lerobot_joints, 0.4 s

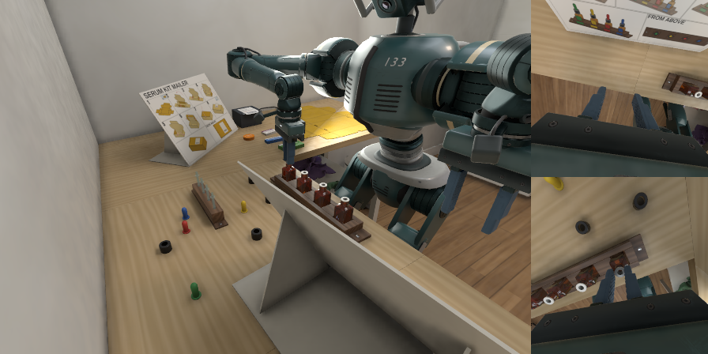R joints 96 40 -98 135 -91 84 -74, 297 -116 96, 0 0 -100, -20 -98 0, 18. L joints 93 91 -74 132 103 -104 42, 292 362 193, 1 0 -100, 0 -100 0, 47. Torso joints 361. Base. Camera 708 501 454, -41 -77 -49, -87 49 -4
{"right_j1.pos": 95.6, "right_j2.pos": 40.4, "right_j3.pos": -98.4, "right_j4.pos": 135.0, "right_j5.pos": -90.6, "right_j6.pos": 83.7, "right_j7.pos": -74.2, "right_grip.pos": 16, "left_j1.pos": 92.8, "left_j2.pos": 91.5, "left_j3.pos": -73.7, "left_j4.pos": 131.5, "left_j5.pos": 102.5, "left_j6.pos": -104.0, "left_j7.pos": 41.8, "left_grip.pos": 43, "t1.pos": 361.4, "forward.pos": 0.0, "left.pos": 0.0, "turn_left.pos": 0.0}

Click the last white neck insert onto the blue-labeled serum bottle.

{"right_j1.pos": 95.7, "right_j2.pos": 40.4, "right_j3.pos": -98.2, "right_j4.pos": 135.0, "right_j5.pos": -90.5, "right_j6.pos": 83.8, "right_j7.pos": -74.2, "right_grip.pos": 24, "left_j1.pos": 92.8, "left_j2.pos": 91.5, "left_j3.pos": -73.7, "left_j4.pos": 131.5, "left_j5.pos": 102.5, "left_j6.pos": -104.0, "left_j7.pos": 41.8, "left_grip.pos": 43, "t1.pos": 361.9, "forward.pos": -0.1, "left.pos": 0.0, "turn_left.pos": 0.0}
